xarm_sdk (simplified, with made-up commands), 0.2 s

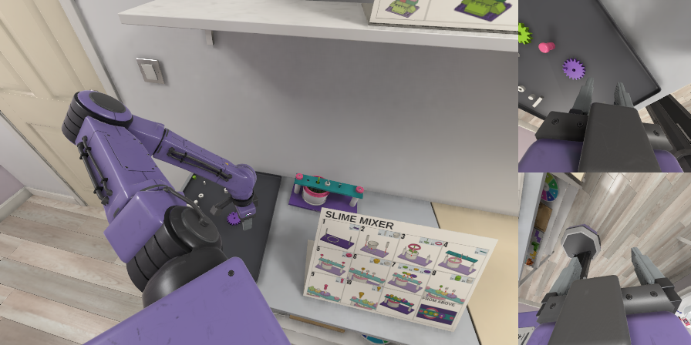R 347 -376 365, 0 0 -100, 0 -100 0, 94. L 269 445 105, 0 0 -100, -16 -99 0, 40. Base. Head 58 46. Camera 92 69 772, 37 59 -72, 85 -53 0
right.set_servo_cartesian([347.3, -375.8, 364.9, 180.0, 0.0, 0.0])
right.set_gripper_position(850)
left.set_servo_cartesian([269.1, 444.5, 104.8, -179.8, -0.3, -9.0])
left.set_gripper_position(365)
base.move(0.0, 0.0, 0.0)
head.move(58.0, 46.3)

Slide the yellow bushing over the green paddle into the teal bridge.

right.set_servo_cartesian([347.3, -376.0, 365.1, 180.0, 0.0, 0.0])
left.set_servo_cartesian([197.7, 450.0, 89.7, -180.0, -0.2, -1.0])
head.move(57.9, 46.3)
